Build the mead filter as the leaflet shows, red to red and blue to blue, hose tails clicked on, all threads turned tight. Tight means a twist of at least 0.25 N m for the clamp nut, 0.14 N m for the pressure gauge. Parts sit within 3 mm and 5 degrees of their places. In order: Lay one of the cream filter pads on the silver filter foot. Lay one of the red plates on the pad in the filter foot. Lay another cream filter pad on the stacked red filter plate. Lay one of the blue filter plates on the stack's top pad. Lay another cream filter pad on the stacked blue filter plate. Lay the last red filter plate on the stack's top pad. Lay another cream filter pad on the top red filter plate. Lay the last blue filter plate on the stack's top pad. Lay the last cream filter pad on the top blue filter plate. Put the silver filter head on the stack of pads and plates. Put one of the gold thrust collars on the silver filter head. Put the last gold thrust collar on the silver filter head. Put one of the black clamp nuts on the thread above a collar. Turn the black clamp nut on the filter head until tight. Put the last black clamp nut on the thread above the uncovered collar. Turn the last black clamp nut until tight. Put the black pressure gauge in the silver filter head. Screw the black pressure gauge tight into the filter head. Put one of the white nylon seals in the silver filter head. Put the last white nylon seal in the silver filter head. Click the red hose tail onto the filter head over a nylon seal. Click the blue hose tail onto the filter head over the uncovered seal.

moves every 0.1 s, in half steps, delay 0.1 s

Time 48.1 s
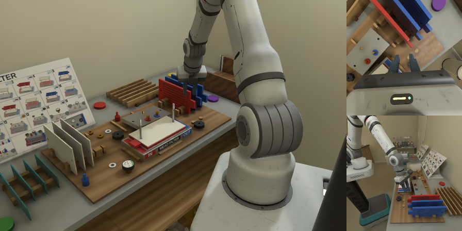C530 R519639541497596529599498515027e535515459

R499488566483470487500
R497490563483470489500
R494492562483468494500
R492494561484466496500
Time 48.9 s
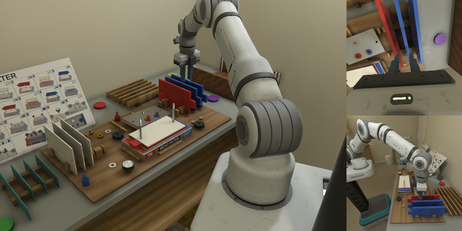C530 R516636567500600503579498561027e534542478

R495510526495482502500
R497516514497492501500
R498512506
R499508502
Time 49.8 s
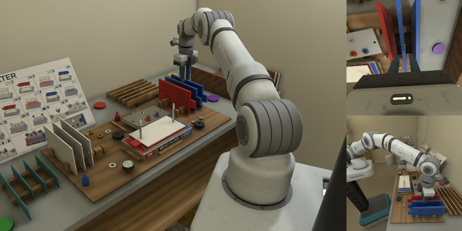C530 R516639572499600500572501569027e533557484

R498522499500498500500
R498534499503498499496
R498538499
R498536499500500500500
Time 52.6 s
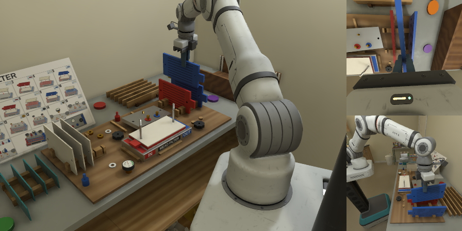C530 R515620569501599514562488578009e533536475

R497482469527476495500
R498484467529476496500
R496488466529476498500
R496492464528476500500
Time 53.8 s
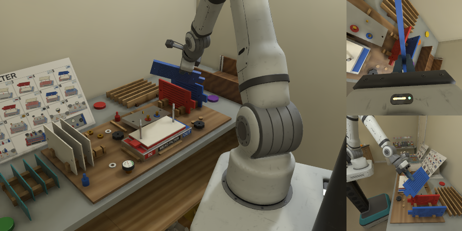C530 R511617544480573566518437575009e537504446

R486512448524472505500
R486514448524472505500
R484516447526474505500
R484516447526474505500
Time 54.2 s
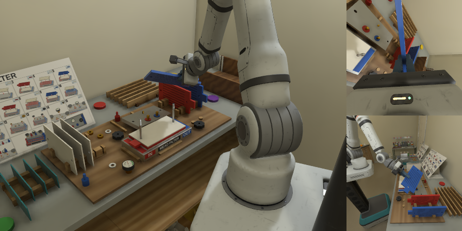C530 R508620533464559572505424564009e539503446

R482516446528474506500
R484518447528476506500
R484518447528478506500
R483516444529478507500
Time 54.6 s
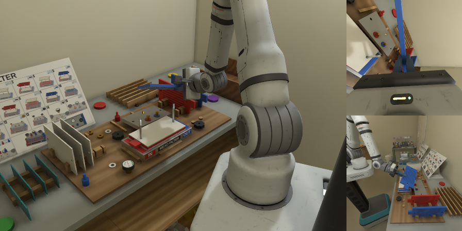C530 R504624521448542574498412548009e539508452

R481516444531480508500
R481516444531482508500
R483518444533484508500
R485516445533486508500
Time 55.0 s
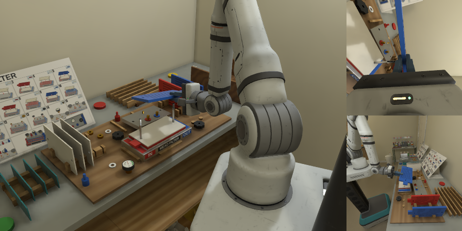C530 R500628509436522573496404526009e538519464

R487516450532488506500
R488516459526492504500
R493518474518496505500
R496516488
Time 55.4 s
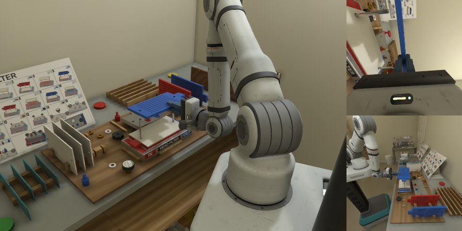C530 R497632499430505572498400505009e535536475

R500510496504500501500
R499504497
hold
hold
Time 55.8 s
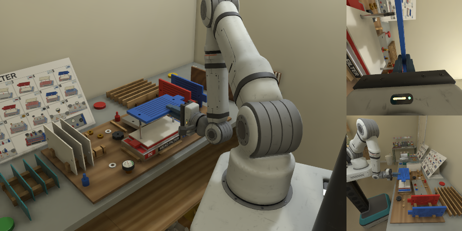C530 R497634498430503572499400502009e534542478

hold
R502498501
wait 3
R499500502
R499504502500498500500
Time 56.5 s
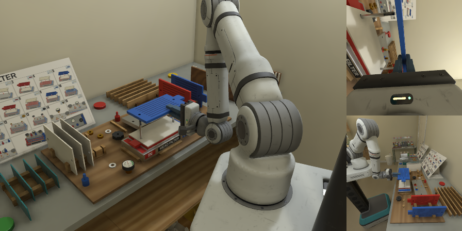C530 R497634498430503572499400503009e534542478

R501508503
R502512505
R500514504500500500500
R499512502
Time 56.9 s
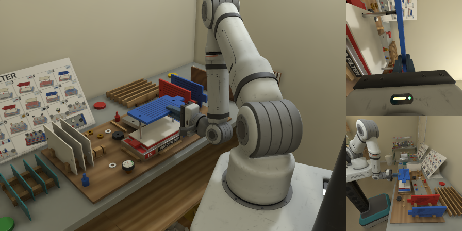C530 R497636499430503571498400503009e535543479

R500508500
R501504498
hold
hold
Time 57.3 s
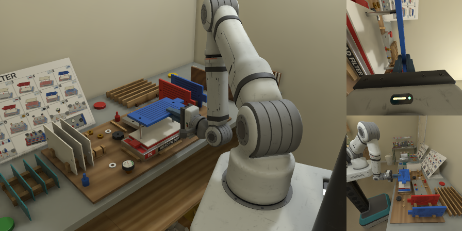C530 R497638499430503571498400503009e535545480

hold
R500508500498500499500
R500520500497500497500
R500542500495500496500
R500558500494500493500
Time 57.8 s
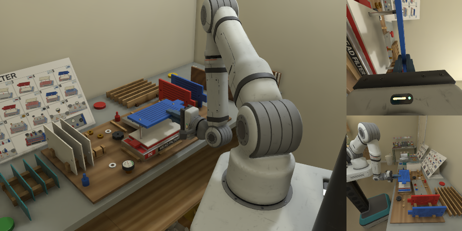C530 R497640499430505571497400504009e534547480

R500558500494500493500
R500548500494500493500
R500530500495500496500
R500514500
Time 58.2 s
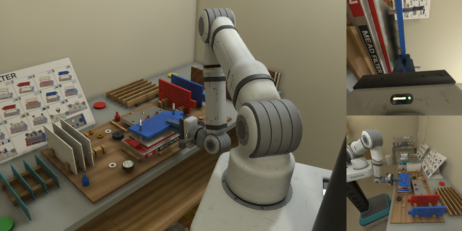C530 R497652499430512571492401509009e533555483

R500504500498500499500
hold
hold
hold
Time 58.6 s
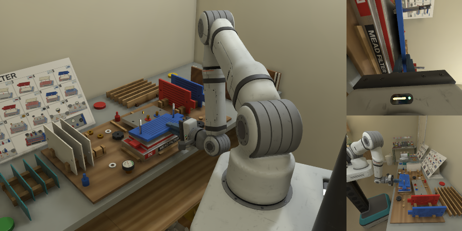C530 R497654499430514570490401511009e533556483

hold
R500500500500500500510
R500500500500500500508
hold
hold
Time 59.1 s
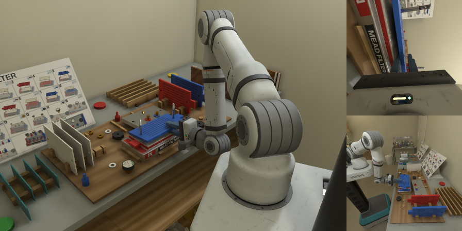C530 R497654499430514570490401511019e533556483

hold
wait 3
R501498496
R507498492
R517500483
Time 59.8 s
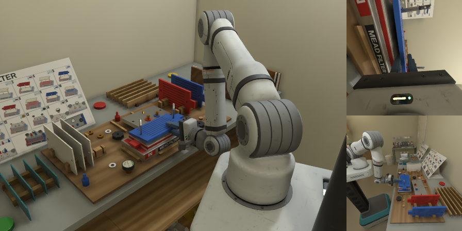C530 R497654498430514570490401511018e533556483

R524498477
R522492476491498501500
R512486481484498503500
R500480489474500501500
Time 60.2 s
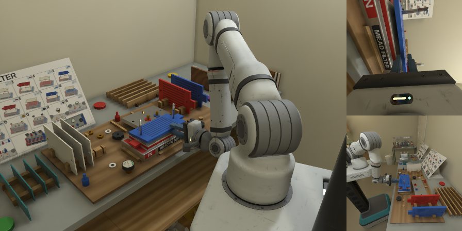C530 R501654494430516570491401513018e538556484

R488476498468502501500
R483472500464504499500
R481472499464504499500
R481470499465506497500
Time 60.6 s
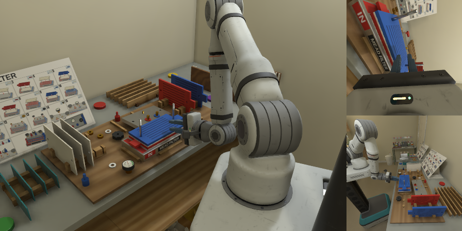C530 R500649493431530565492407535017e537540478

R480472497464508495500
R476472495464510495500
R474472495465512495503
R472472494468514494500
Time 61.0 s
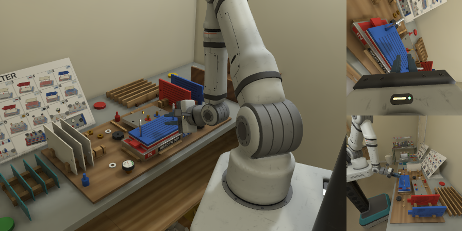C530 R495643493435549559493420559017e532521464

R471474491468516494500
R468474490468518494500
R466476489468520494500
R462478488470522495500
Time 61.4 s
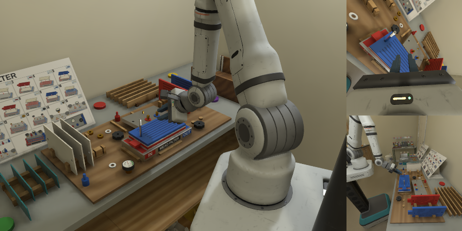C530 R488637491444564552499436577020e527507447

R458480486472522494500
R453480484472522494500
R449482483472524496500
R444486483472524494500
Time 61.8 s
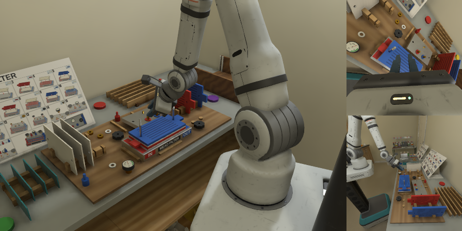C530 R479632488454577545511455588020e523500434

R441490482474524495500
R434492481475526493500
R431496478475526493500
R427498479475526493500
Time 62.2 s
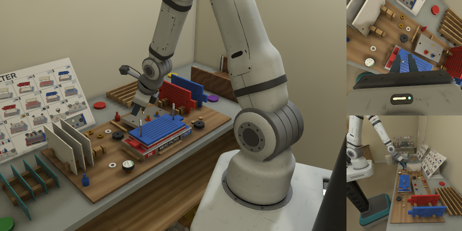C530 R466630484466587536527472592020e518498427

R424502480476526491500
R420504480478526490500
R417506481478526490500
R416508483476528489500
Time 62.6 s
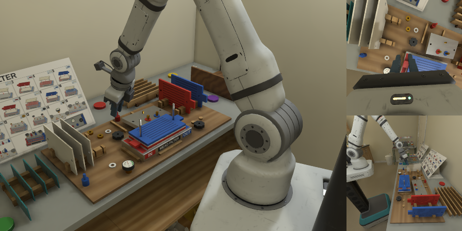C530 R450630480478594525543486589020e508502426

R416510485476528489500
R415512487479526488500
R416514490479524488500
R423516490481524488500
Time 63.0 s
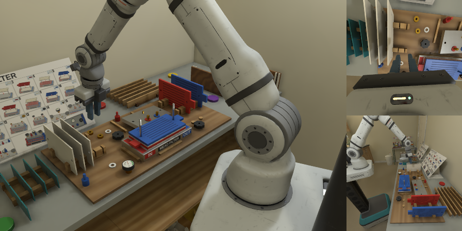C530 R433632477489598514558495581020e494512429

R433516492483520489500
R455518494489514494500
R480520497494506498500
R494514498
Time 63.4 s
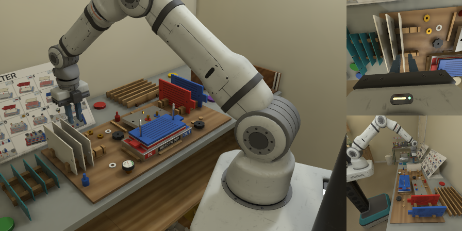C530 R417636475499600501571500570020e483525432

R497506501
hold
hold
hold
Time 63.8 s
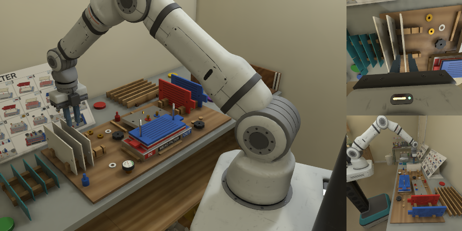C530 R416638475499600500571501570020e482527433

hold
R500504500
R501510498500502500500
R503524499
R503534499500500500496
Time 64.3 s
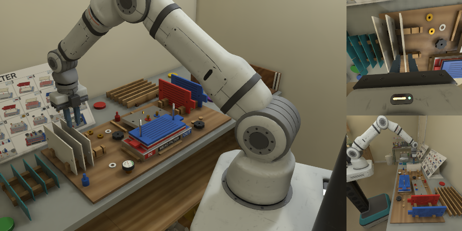C530 R416640475499600500572501569020e482528433

R501540498
R501538498
R500526500
R499512502
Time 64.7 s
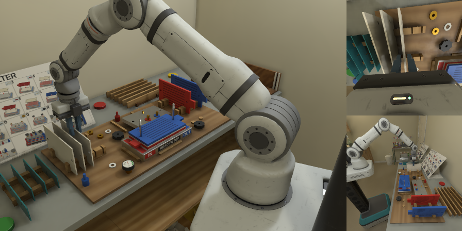C530 R416648474499600500572501570016e479532435

R500504500
hold
R501500498500500500484
hold
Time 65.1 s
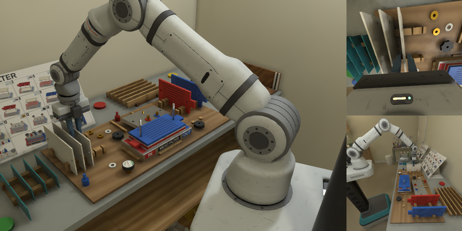C530 R416649474499600500572501570016e479533435

hold
hold
hold
hold
R500494500
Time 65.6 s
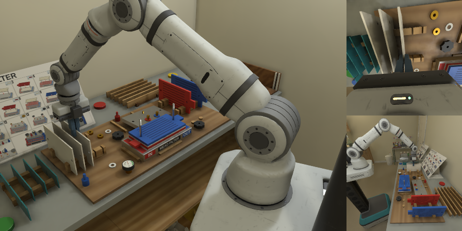C530 R416649474499600500572501570003e479533435

R500486500
R502470501
R504454501502502501500
R510452502504508506500
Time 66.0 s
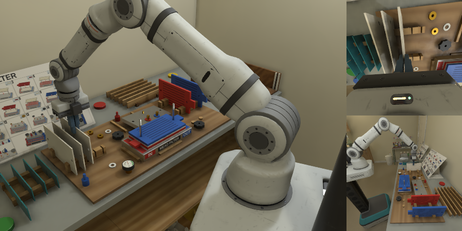C530 R416645474499600500572501570003e480531434

R520458503509516510500
R528468506514520514500
R532476506516522519500
R534480506515524523500
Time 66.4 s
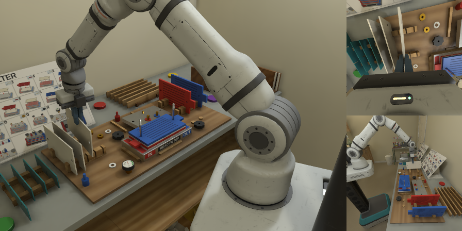C530 R421637475491599508579502561003e486521431

R533480508514524525500
R533480508512522526500
R533480508512522526500
R533480508511522528500
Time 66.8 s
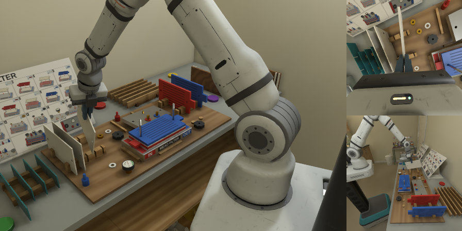C530 R428632477475595521588513547003e495511428

R531482508508520529500
R532484510506518530500
R536484513506518530500
R536484513505516532500
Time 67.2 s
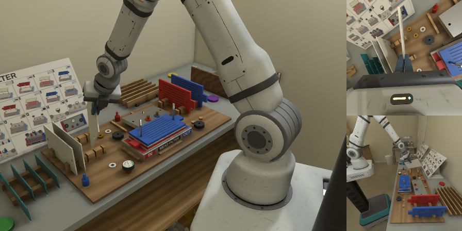C530 R435628479459586532589530534003e503505425

R536486512504514534500
R536490512502514535500
R537490514500516534500
R540492513500514534500
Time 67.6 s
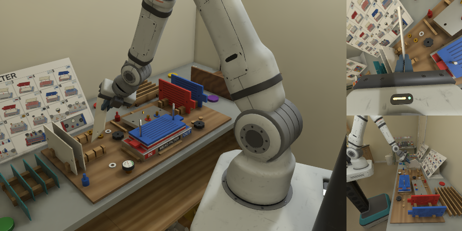C530 R443626482443573539582551525003e510502427

R544494513500514534500
R546498513498514533500
R546500515498514533500
R548504514498514533500
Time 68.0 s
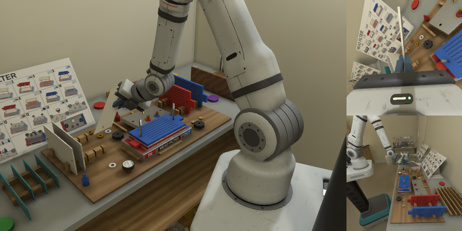C530 R453625485431557545569570517003e513503433

R550504515498514533500
R553506514495514535500
R555506512495514535500
R557508513496514533500
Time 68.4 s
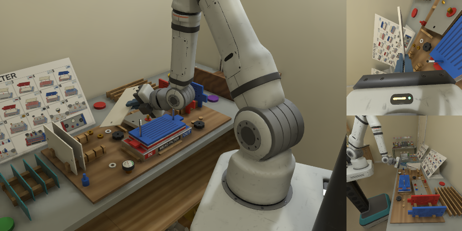C530 R464626487424540552551586508003e515509444

R557510513496516533500
R557512513496516533500
R559512514496516533500
R562514513498518533500
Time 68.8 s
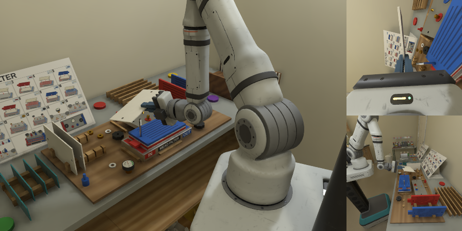C530 R477628490423523560529596501003e519520458

R562514511499518532500
R557516509498516527500
R548516508498514523500
R530518505501510515500
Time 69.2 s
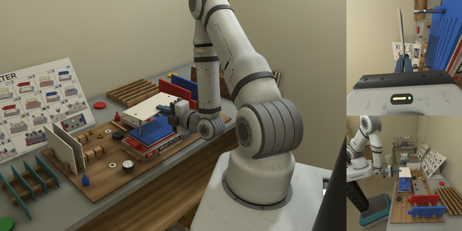C530 R490632492428507569507600497003e525535472

R514516503
R504510501
R502504501499500502500
R500502500
